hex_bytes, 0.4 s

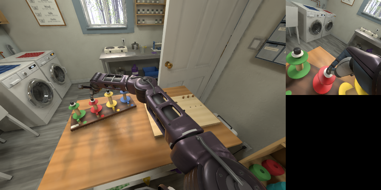R -337 403 474, -33 93 -14, -47 -3 88, 0, tips 12 33 105, 14 42 105, 5 37 57, -8 35 51, -18 33 47. Base. Head -32 39. Camera 550, 0 63 78, 100 0 0

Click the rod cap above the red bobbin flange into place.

858817710800800800FFF800800800800800800800800800800800800800800800800800800800800
